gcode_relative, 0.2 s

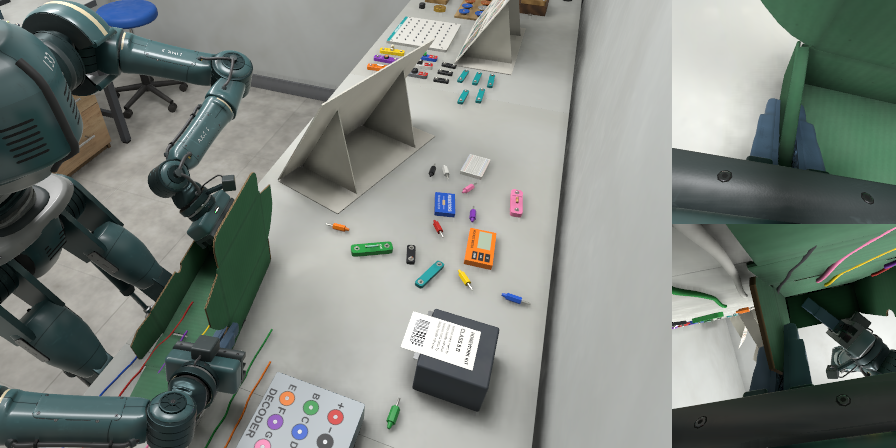R 495 -185 848, -3 94 -33, -100 -3 0, 2. L 451 23 828, 65 0 -76, 0 -100 0, 9. Base. Camera 780 -634 1558, -16 72 -68, 98 22 0

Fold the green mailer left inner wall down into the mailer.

T1 G91 G1 X0.0 Y0.0 Z0.0 A0.0 B0.0 C0.0 S1.1
T2 G91 G1 X0.2 Y0.1 Z6.9 A-0.3 B-0.2 C0.0 S4.2
